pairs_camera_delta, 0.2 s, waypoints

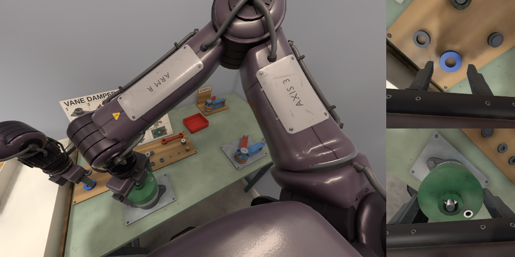R -178 191 433, 0 69 72, 32 -68 65, 103. L -439 214 522, 0 69 73, 95 23 -22, 57. Base. Camera 571, 0 -69 -72

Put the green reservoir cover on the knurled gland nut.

R: position x=+0 y=+2 z=+2 rotation rx=+0.0 ry=+0.0 rz=+0.0 grip=-10 | L: position x=+0 y=+0 z=+0 | base forward=+0 left=+0 turn_left=+0.0
